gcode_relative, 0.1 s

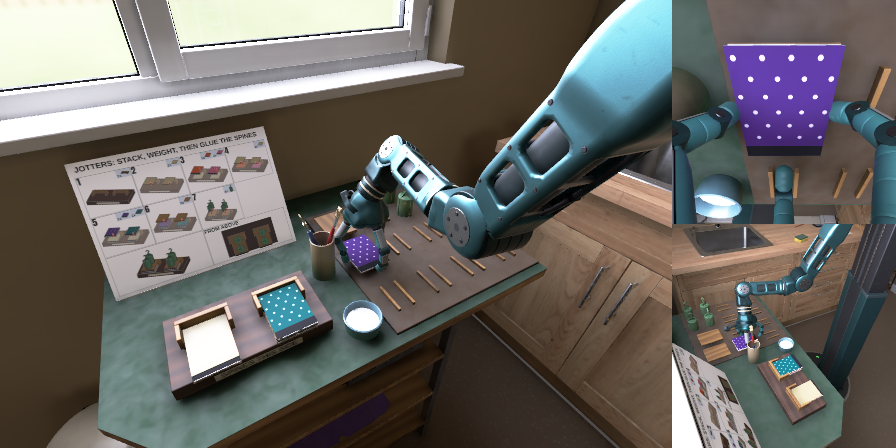R 467 124 36, -15 -5 -99, -16 -98 7, 84, tips 0 -52 153, 46 26 153, -40 23 152. Base. Camera -103 266 551, 80 -10 -59, -14 -99 -2

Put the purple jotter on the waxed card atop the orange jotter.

G91 G1 X-6.2 Y-5.2 Z10.9 A0.0 B0.0 C0.0 S69.7
M100 (thumb) 0.0 2.8 0.0
M100 (index) -2.9 -1.9 0.1
M100 (middle) 3.0 -2.4 -0.1
